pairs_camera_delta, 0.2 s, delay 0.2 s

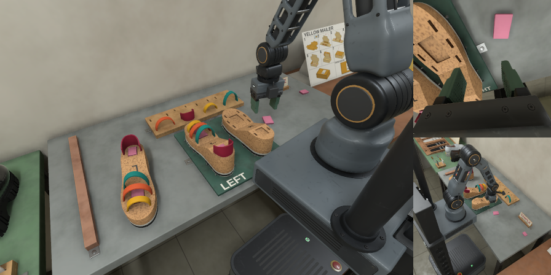R 205 -112 792, 4 76 65, 96 -21 18, 62. Base. Camera 555, -5 -75 -66

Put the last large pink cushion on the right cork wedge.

position x=+38 y=+3 z=+69 rotation rx=+0.9 ry=+7.7 rz=+6.3 grip=-13 | base forward=+0 left=+0 turn_left=+0.0
